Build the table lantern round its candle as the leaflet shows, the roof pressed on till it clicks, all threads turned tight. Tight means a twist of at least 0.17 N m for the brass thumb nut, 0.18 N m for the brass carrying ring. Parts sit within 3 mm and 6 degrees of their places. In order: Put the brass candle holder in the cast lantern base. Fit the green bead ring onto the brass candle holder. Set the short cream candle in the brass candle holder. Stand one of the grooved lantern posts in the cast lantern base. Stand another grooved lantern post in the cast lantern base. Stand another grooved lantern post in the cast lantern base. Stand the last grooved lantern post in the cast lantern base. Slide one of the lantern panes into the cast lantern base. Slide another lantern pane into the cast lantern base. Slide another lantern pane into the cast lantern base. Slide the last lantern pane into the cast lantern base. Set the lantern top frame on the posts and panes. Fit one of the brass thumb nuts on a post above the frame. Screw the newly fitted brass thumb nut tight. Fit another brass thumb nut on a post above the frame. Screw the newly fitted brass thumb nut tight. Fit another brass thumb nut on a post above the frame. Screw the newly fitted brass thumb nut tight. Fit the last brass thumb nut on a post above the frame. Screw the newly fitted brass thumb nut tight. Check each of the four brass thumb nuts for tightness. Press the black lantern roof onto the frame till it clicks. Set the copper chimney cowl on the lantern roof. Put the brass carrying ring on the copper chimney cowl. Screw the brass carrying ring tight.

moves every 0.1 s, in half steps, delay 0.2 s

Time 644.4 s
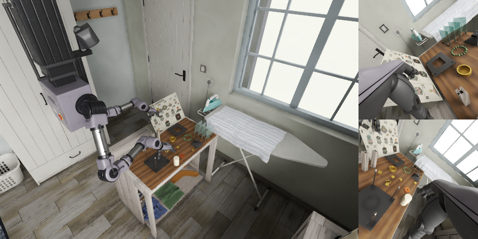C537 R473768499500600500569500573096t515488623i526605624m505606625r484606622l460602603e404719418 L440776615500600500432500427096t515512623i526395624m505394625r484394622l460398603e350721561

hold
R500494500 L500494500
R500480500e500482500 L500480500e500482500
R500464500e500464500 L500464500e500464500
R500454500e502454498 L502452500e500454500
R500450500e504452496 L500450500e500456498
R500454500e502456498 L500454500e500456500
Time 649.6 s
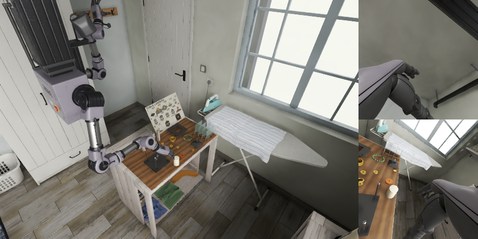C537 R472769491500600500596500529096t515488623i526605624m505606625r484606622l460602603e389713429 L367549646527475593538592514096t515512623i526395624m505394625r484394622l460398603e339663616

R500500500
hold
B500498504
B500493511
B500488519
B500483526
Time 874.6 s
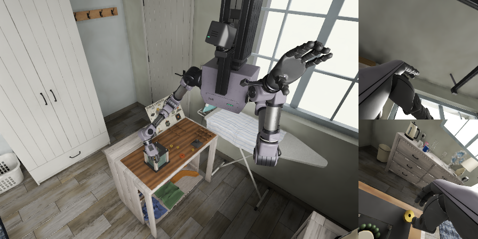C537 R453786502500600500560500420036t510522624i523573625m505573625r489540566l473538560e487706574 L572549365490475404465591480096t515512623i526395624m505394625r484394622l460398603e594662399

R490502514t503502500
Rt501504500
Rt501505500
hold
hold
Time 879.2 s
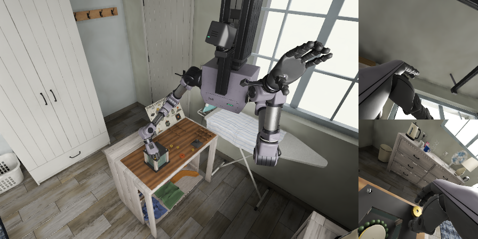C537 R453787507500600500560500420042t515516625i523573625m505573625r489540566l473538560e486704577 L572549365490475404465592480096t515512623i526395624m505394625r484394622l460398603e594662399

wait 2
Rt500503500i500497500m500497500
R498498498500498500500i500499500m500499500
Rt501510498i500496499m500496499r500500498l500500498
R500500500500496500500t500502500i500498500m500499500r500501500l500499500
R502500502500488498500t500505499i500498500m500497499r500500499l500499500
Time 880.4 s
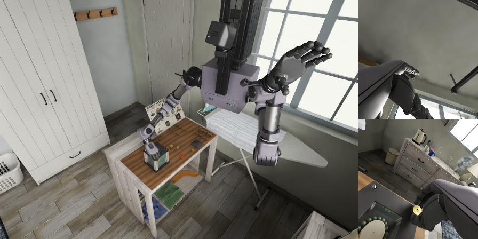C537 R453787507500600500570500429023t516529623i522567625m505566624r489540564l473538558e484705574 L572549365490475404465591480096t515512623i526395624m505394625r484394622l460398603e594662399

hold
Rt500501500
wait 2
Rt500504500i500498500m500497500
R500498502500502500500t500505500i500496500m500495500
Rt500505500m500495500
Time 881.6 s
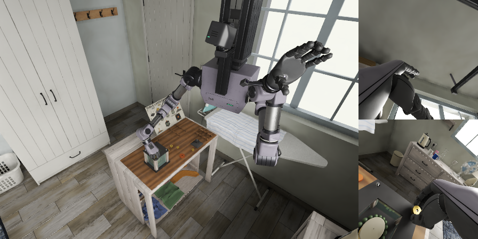C537 R453786507500600500574500433020t515529625i522564625m505563626r489540566l473538560e484705573 L572549365490475404465591480096t515512623i526395624m505394625r484394622l460398603e594662399

R500502500500574502500t501506499i500500499m500498499
R500502500500592502500t501513497i500497498m500494498r500500498l500500498
R500500500498600500500t502518495i499493497m500491497r500500497
R502500498498602500500t502518495i499491498m500491497l500500497
R502500498498600502500i499491497r500500497
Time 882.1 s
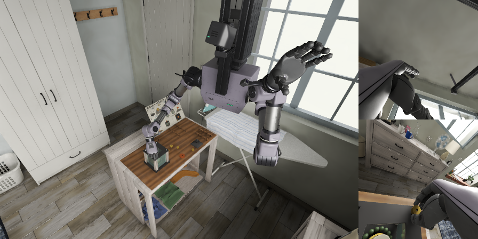C537 R453787507500600501522501402018t514530624i522563625m505562625r489540565l473538559e489702584 L572549365490475404465592480096t515512623i526395624m505394625r484394622l460398603e594662399

R500500498500602502500r500500497l500500498
R500500496500602502500t503517495l500500498
R500500496500602504500r500500497l500500498
R500498498500600504500
R500500496502602502500i499492498r500501497l500501498
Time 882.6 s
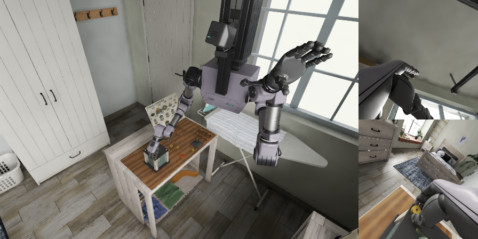C537 R453787507502600500436501423016t514530624i522562625m505560625r489540561l473538555e513708585 L572549365490475404465592480096t515512623i526395624m505394625r484394622l460398603e594662399

R498500496502602502500
R498498498502604502500
R498498498502602502500r500501498l500501498
R496500498502602502500
R496498498502592502500
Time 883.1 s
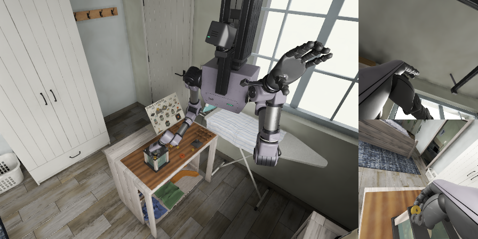C537 R453787507501600499400501505016t514530624i522562625m505560625r488541558l473539553e529716568 L572549365490475404465592480096t515512623i526395624m505394625r484394622l460398603e594662399

R496498498502582500500
R498498498502552500500
hold
hold
hold
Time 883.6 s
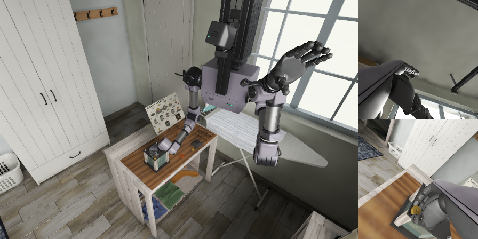C537 R452787507500600499424500565016t514530624i522562625m505560625r488542556l472539551e527720550 L572549365490475404465592480096t515512623i526395624m505394625r484394622l460398603e594662399

Rt502509498i500496499m500496498
R496498498500498500500t499500500i500499500m500499500
Rt500499500i500501500m500501500
R498500498500492500500
R500500498502472500500t501500500i500502500m500501500
R500500500500450500500t501500500m500501500
R500500500500426500500t501496500i500505500m500505500
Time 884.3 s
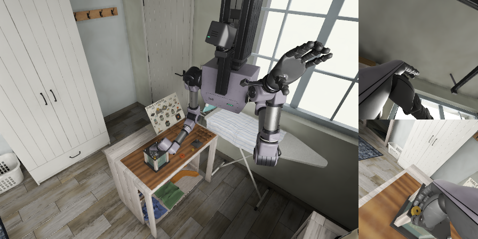C537 R452787507500600499423500563020t513527625i522563625m505562625r488542556l472539551e526720550 L572549365490475404465591480096t515512623i526395624m505394625r484394622l460398603e594662399

R500500500500408500500t501495499i501506500m500509499r500499505l500499504
R502500500500400500500l500498505
R502500500498400500500t501499500m500504500r500500506l500499506
R502500500498400500500r500499505l500499504
R502500502498398500500m500499501r500499505l500500503
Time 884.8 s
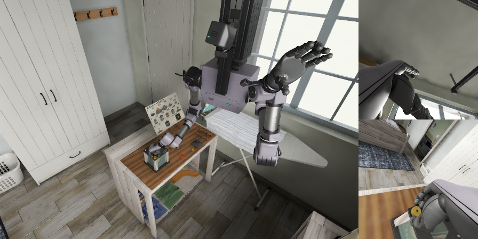C537 R452787506500600501400500499031t515523624i522569625m505570625r488541560l473538554e529717566 L572549365490475404465592480096t515512623i526395624m505394625r484394622l460398603e594662399

R502500502498400498500
R500498502498398498500
R500498500498396500500
R500500502500396500500
R502500500500398498500
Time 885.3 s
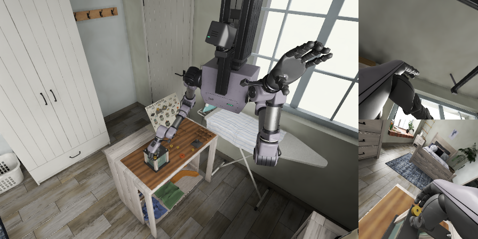C537 R453787506500600500440500420032t515523625i523570625m505570626r489540566l473538559e516709584 L572549365490475404465592480096t515512623i526395624m505394625r484394622l460398603e594662399

R500498502500398496500
R500496500500396496500
R500498500500400496500
R502498500500406496500
R502498500500418496500
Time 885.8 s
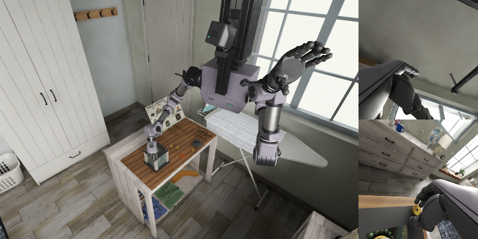C537 R453787507498600500528501404032t515523625i523570625m505570626r489540566l473538559e491702585 L572549365490475404465591480096t515512623i526395624m505394625r484394622l460398603e594662399

R502498500500448496500
hold
hold
hold
R500500500
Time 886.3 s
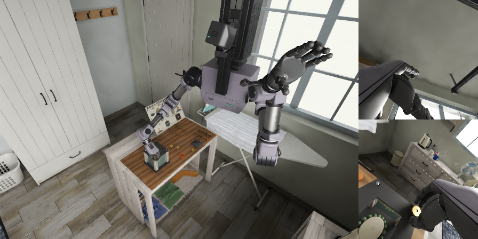C537 R453786507500600499575500434032t515523625i523570625m505570626r489540566l473538559e484705573 L572549365490475404465591480096t515512623i526395624m505394625r484394622l460398603e594662399

hold
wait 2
R500500500502500500500t500504500i500496500m500496500
Rt500506500i500495500m500494500
R500502500500502500500i500495500
R502502500500504500500t500505500i499495500m500494500
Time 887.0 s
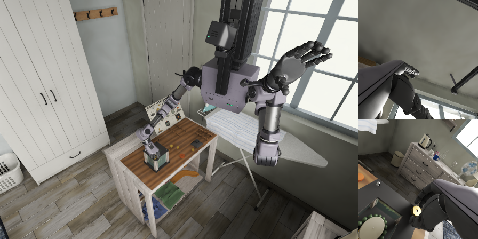C537 R453786507500600500575500434030t515524625i522569625m505569626r489540566l473538559e484706573 L572549365490475404465592480096t515512623i526395624m505394625r484394622l460398603e594662399

Rt500500499i500495500m500494500
R502500500500506500500i499495500m500494500
R500500500500526500500i499494499m500499499
R500500500500550502500t501509498i500498499m500497498
R498500502500576502500t502516496i500496498m500495497r500500497l500500498
